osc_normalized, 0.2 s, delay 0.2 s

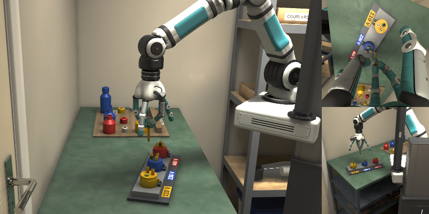R 357 479 209, 1 -1 -100, 100 2 1, 6, tips 0 -10 145, 89 -29 145, 7 10 146, -6 9 146, -93 -31 144. Base. Camera -265 1391 581, 51 -81 -27, -84 -55 4

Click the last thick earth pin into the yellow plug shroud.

[-0.097, 0.153, -0.169, -0.012, -0.002, 0.095, 0.64, 0.000, 0.000, 0.000, 0.000, 0.000, 0.000, 0.000, 0.000, 0.000, 0.000, 0.000, 0.000, 0.000, 0.000, 0.000, 0.000, 0.000, 0.000]
